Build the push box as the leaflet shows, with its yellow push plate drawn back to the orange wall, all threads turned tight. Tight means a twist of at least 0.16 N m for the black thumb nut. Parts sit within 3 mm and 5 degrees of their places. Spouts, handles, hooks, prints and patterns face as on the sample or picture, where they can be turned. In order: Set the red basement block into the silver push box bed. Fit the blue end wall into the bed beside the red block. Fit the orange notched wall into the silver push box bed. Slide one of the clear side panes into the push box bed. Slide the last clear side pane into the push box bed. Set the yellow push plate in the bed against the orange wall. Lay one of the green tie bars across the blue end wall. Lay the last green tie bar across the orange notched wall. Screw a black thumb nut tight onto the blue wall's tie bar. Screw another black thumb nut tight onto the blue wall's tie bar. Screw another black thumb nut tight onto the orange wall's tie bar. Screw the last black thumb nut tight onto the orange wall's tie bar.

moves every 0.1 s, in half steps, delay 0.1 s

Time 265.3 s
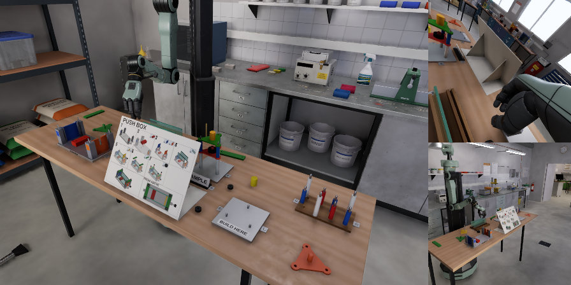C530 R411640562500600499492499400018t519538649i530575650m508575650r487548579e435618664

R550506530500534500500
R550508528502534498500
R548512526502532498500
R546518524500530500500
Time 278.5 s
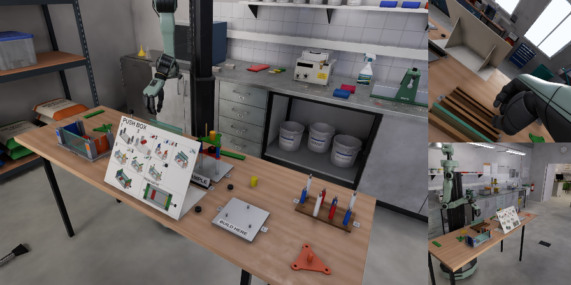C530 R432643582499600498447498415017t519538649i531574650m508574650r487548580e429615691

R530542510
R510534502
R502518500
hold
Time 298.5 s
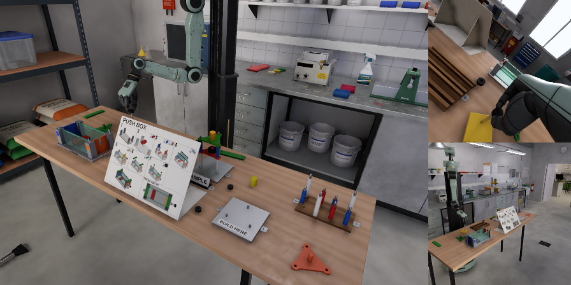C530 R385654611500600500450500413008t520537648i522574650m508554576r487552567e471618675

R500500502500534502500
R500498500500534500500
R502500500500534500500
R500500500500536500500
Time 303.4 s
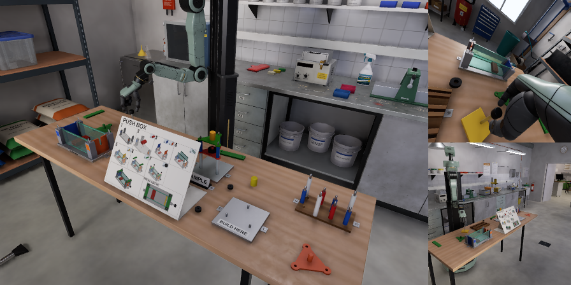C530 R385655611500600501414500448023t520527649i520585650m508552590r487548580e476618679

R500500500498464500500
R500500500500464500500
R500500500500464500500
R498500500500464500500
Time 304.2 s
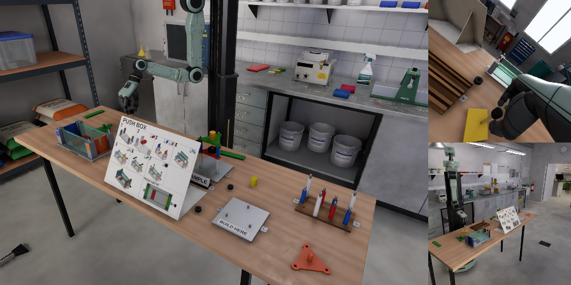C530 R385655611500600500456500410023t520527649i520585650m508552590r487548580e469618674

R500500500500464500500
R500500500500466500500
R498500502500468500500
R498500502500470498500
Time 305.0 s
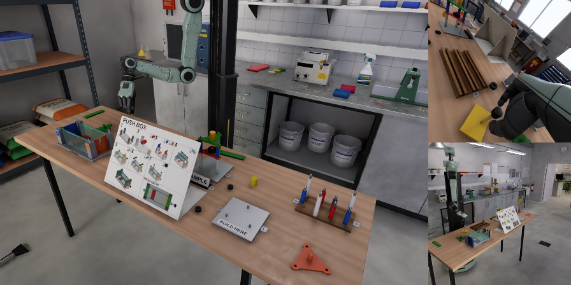C530 R385655611500600500497500400023t520527649i520585650m508552590r487548580e459618671

hold
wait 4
Rt500504500i500496500
Rt500508500i501493500
Rt500510500i501490500
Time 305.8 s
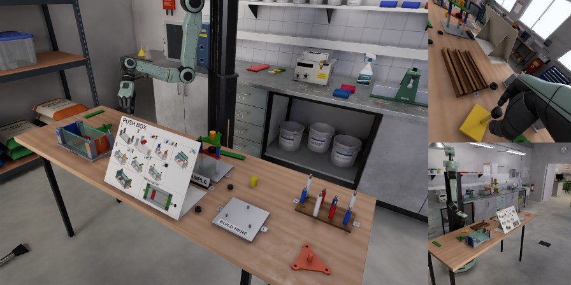C530 R385655611500600500498500400021t520528649i520584650m508552590r487548580e459617671

Ri501495500
Rt500505499i501494499m500500499r500500499
Rt501512496i502487496m500500496r500500497
Rt502520493i503479493r500500496
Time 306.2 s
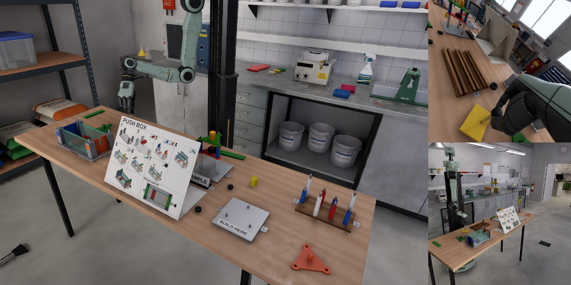C530 R385655611500600500498500400009t520536649i521576650m508552589r487548579e459617671

Rt502521493i503479493m500500496
Rm500500496r500500497
Ri504479493m500500496r500500497
Rm500500496r500500497
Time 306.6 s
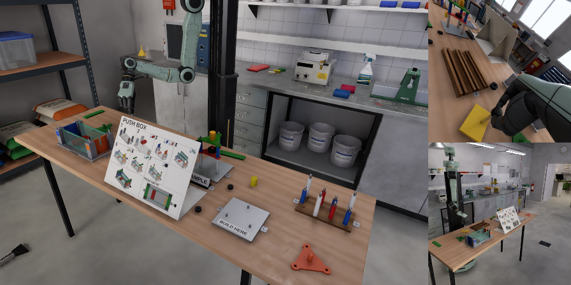C530 R385655611500600500498500400007t520538648i521575650m508553584r487549575e459617671

Rm500500496r500501497
Rt502521493m500500496r500501497
R502492500
R502480500502500500500m500501497r500501497
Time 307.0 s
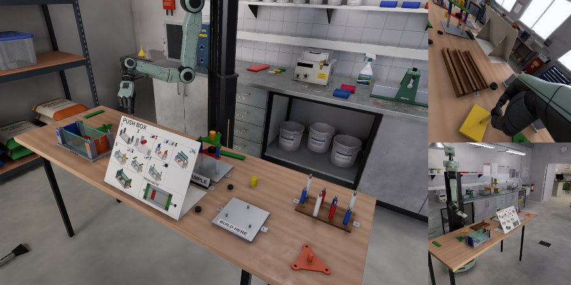C530 R385655611500600500498500400007t520538648i522575650m508553579r487549571e459617671

R500460494
R496442484502502502500
R486434464502508506500r500502499
R476436436504514510500
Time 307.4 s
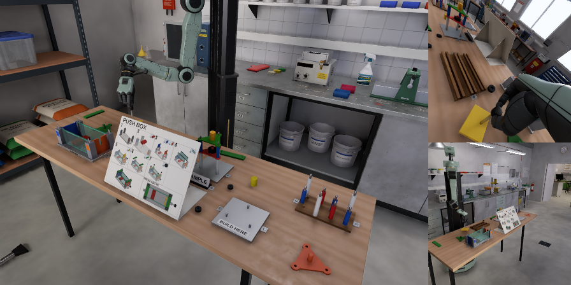C530 R385647609499600501497501400007t520538648i522575650m508554576r487550568e457617670

R472444416504518512500
R470452408504520514500
R470456408504522516500
R470458408504522516500
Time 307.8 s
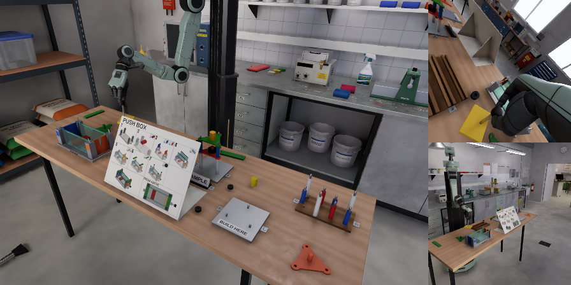C530 R378635593490599505484503401007t519538648i522575650m508554576r487552568e448615661

R468458408504520516500t504520493
R468460408504520518500
R468460406504520518500
R468462404504520518500
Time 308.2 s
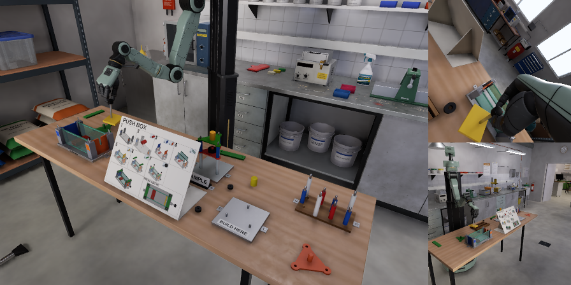C530 R370624570479597512466505406007t520538648i522575650m508554576r487552568e440608643

R468464404502520518500
R468468404502520518500
R472490412502518516500
R480522428502512514500
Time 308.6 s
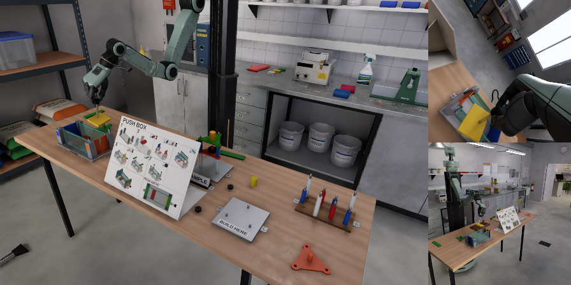C530 R362617549470593519451502413007t521538648i522575650m508554576r487552568e436599627

R488542454502506510500
R494544482
R498532500498500502500
R498516506
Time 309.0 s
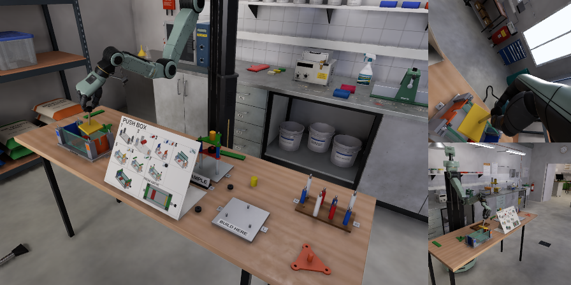C530 R360624540466591522447501415007t521538648i522575650m508554576r487552568e436597623

hold
hold
R500502500
hold
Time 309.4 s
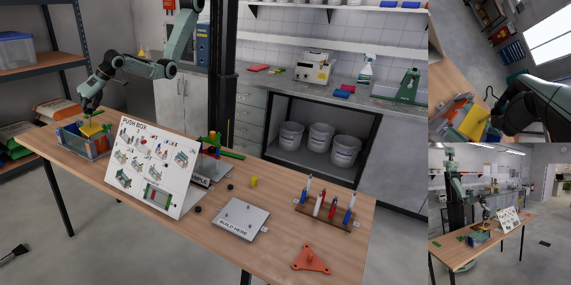C530 R360626541466591521447500415007t521538648i522575650m508554576r487552568e437598624

hold
hold
hold
hold
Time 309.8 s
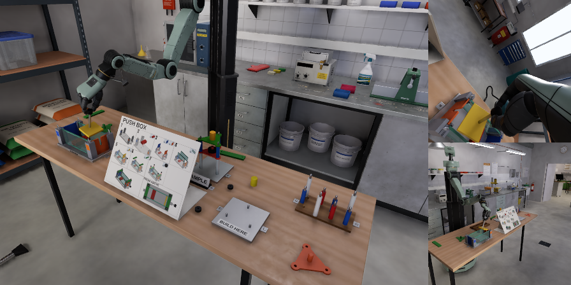C530 R360626541466591521447500415007t521538648i522575650m508554576r487552568e437598624

R500502502498502502500
R498504506496502502500
R496504508496502502500
R496502506496502504500
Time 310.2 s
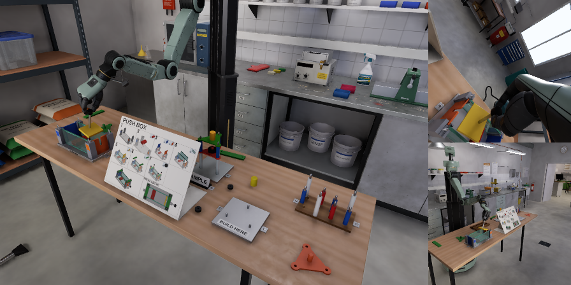C530 R359627542465591520446497416007t521538648i522575650m508554576r487552568e438600626

R498504502
R500508500
R500510500
R500512500
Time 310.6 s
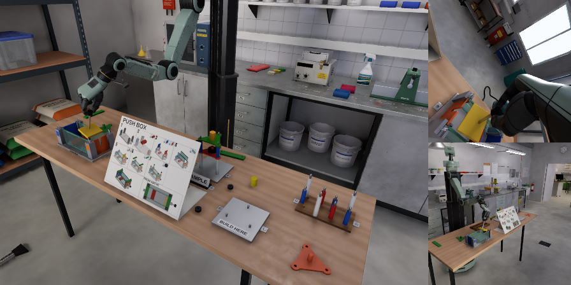C530 R359628542464591519445496416007t521538648i522575650m508554576r487552568e438600627

R500512502
R500512502
R502508500
hold
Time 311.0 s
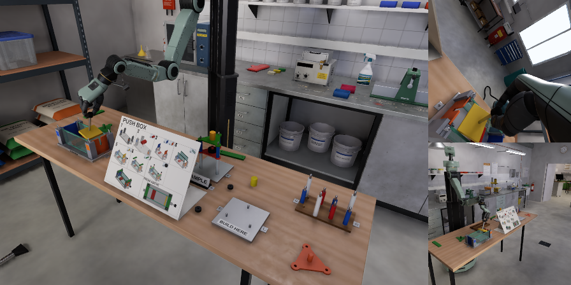C530 R359631542464591519445496416007t521538648i522575650m508554576r487552568e439601628

hold
hold
R500516502
R500534500
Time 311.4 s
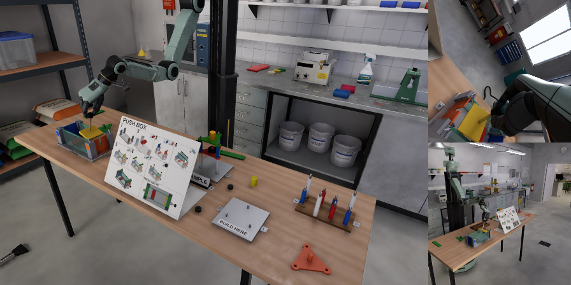C530 R359631542464591519445496416007t521538648i522575650m508554576r487552568e439601628

R500544500t504520494i502479492
R500546500
R502544498
R506540496
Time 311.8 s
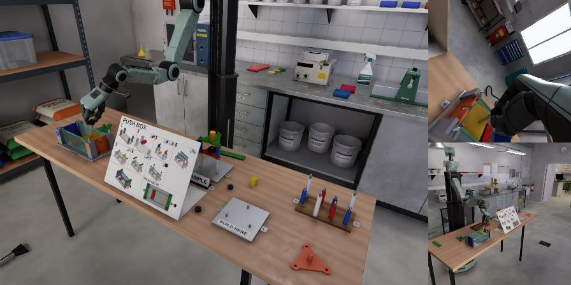C530 R359641542464591519445496416007t521537648i521574650m508554576r487552568e440602629

R514534492
R524528488
R532518480
R540512476
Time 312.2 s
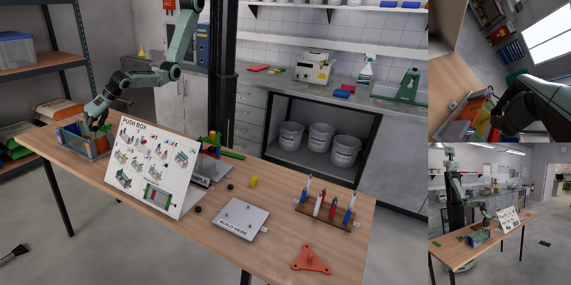C530 R364649539464591519446496416007t521537648i521574650m508554576r487552568e442603629

R542510474
R542516476
R538520476
R536526478
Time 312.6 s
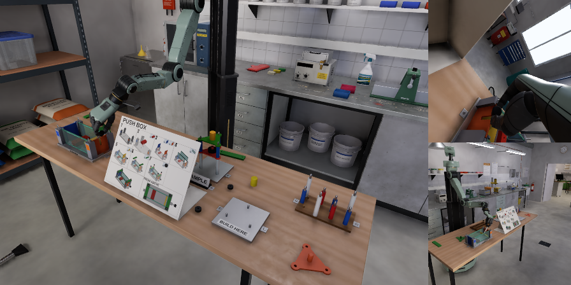C530 R373652533463591519446496416007t521537648i521574649m508554576r487552568e446603627

R534532480
R530536482
R524538486
R518540490
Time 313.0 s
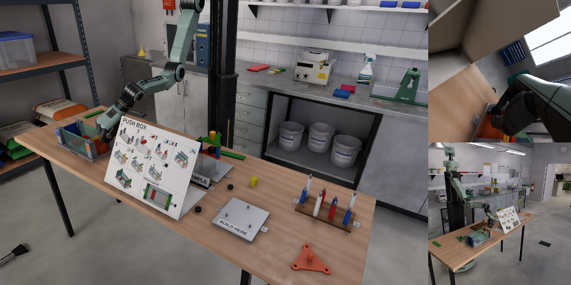C530 R380660529463591519445496416007t521537648i521574649m508554576r487552568e448602624

R512534494t502521493
R510528496
R508522496
R504518496
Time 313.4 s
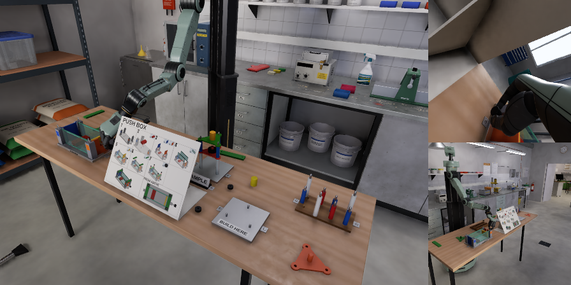C530 R382666528463591519446496416007t521537648i521574649m508554576r487552568e449601623

R502510498
R500504500
hold
hold
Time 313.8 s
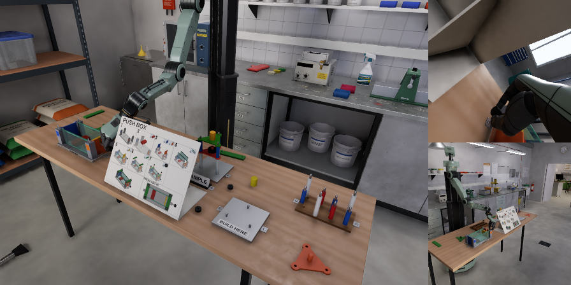C530 R382668527463591519445496416007t521538648i521574649m508554576r487552568e449601622

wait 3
R500498498
hold
R502498498
hold
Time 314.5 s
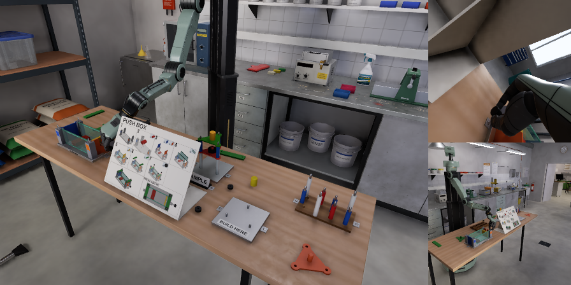C530 R382667527463591519445496416007t521538648i521574649m508554576r487552568e449601622

hold
hold
hold
Rt501511497i502490497
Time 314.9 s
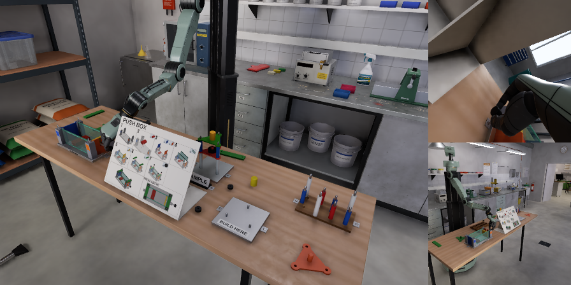C530 R383667527463591519445496416007t521537648i521574649m508554576r487552568e449601622

Rt499500500i500499500
Rt500499500i500501500
hold
Rt501500500i500501500
Rt501499500
Rt500496500i499503500
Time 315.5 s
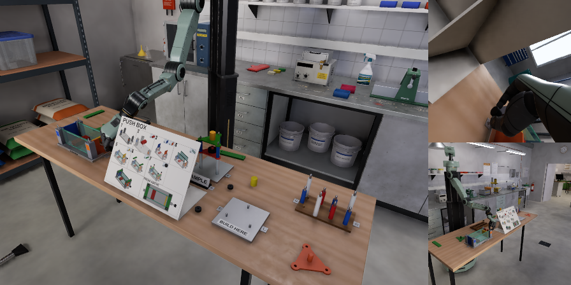C530 R383667527464591519445496416011t521535649i521576650m508554576r487552568e449601622

Ri499504499
Ri500503500m500500501r500499501
Rt499499500i500502500m500499506r500498505
Rm500498509r500497508
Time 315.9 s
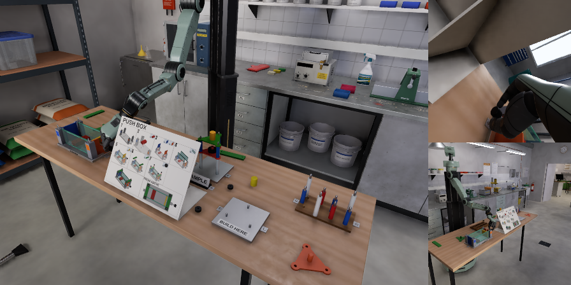C530 R383667527464591519445496416016t521532648i521580649m508553578r487551569e449601622

Rt499499500i500501500m500499509r500497508
Rm500498505r500499506
Rm500500503r500500504
Rm500501503
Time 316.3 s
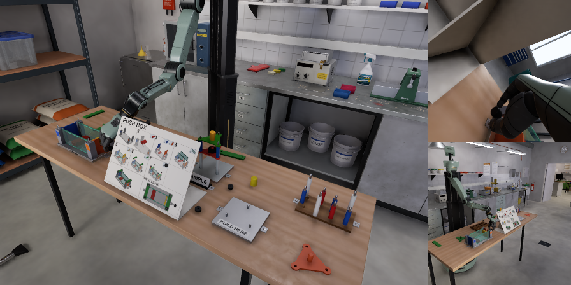C530 R383667527464591519445496416016t520531648i521581650m508551587r487549578e449601622

hold
hold
hold
hold
R498486500r500500501
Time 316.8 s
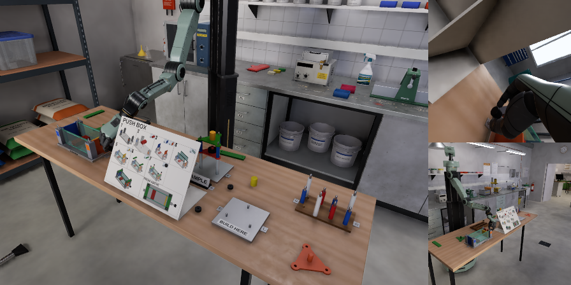C530 R383667527464591519445496416017t520531648i521581650m508552589r487549579e449601622

R498472500
R500458500
R500452500
R500456500
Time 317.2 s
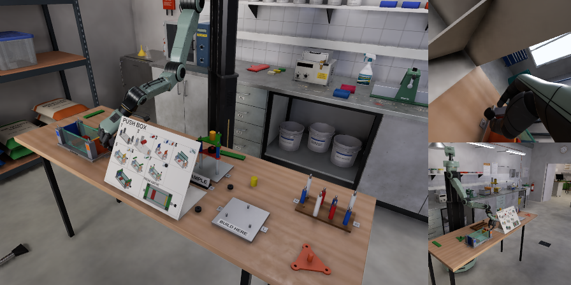C530 R382660527464591519446496416017t520531648i521581650m508552589r487549580e449601623

R500470500
R500486500
hold
hold
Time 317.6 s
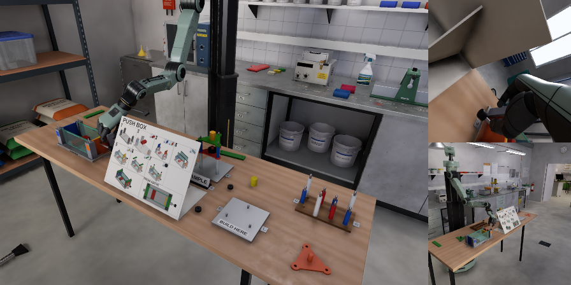C530 R382655527464591519445496416017t520531648i521581650m508552589r487549580e449602623

Ri499501500
Rt499495501i499507502
Rt499482503i498520503
Rt500470502i499534501
Rt500467499i500534497
Rt500473496i501522496
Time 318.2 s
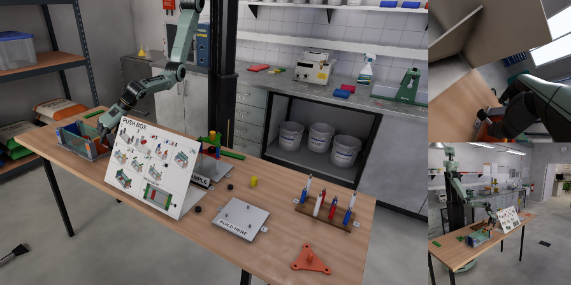C530 R382655527464591519445496416055t519508651i519610652m508552589r487549580e449601623

hold
hold
hold
R516500508500498498500t501501500i500494501
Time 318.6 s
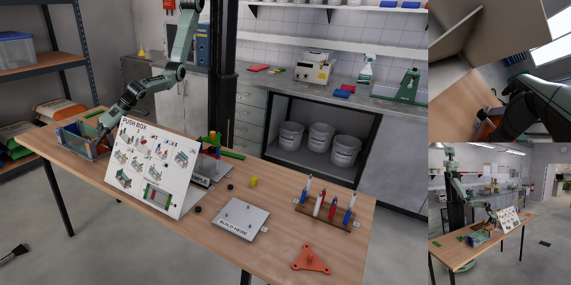C530 R382655527464591519445496416082t519487647i520625648m508552589r487549580e449601623

R538502520498498496500t501505501i500491501
R562506530496500496500t500508501i500489501
R582506534496500496500t500510501i500490501
R594506532496498494500t500511500i500490500
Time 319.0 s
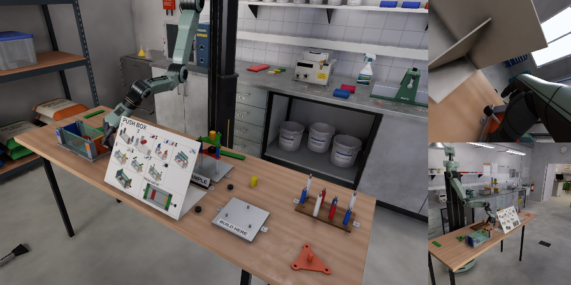C530 R393656531466592517446495416070t520494649i520614650m508552589r487549580e455608632

R600506526496496492500t500511500i500489499
R600506520498496492500t500511500i500490494
R600506518498498490500t500509498i500490488
R602506516498496490500t500510492i502491485
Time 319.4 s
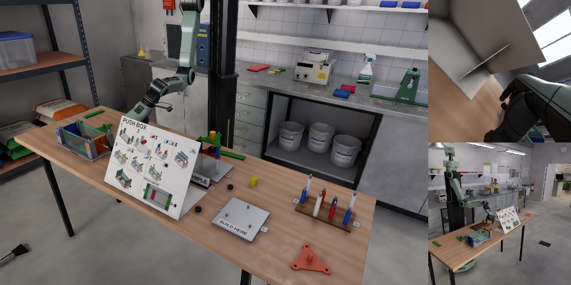C530 R415657537470595513448495415049t520508649i520599646m508552589r487549580e463612642

R604506514498496490500t501511484i502491486
R604504514498496490500t502510482i502496492
R604504512498496490500t502508488i501497497
R604506512498496490500i501497500
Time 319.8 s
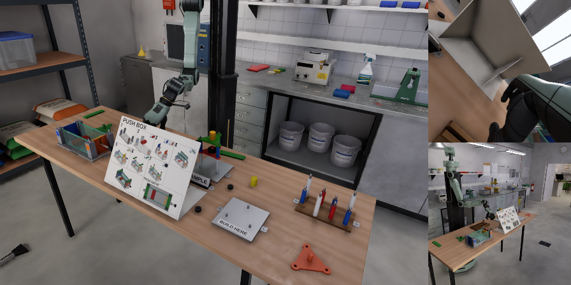C530 R435658540475596510450496413031t521521634i522589631m508552589r487549580e468614647

R602506510496496490500t500503499i500497500
R602504512496496490500
R604504512498496490500t500502500
R604504512498496490500
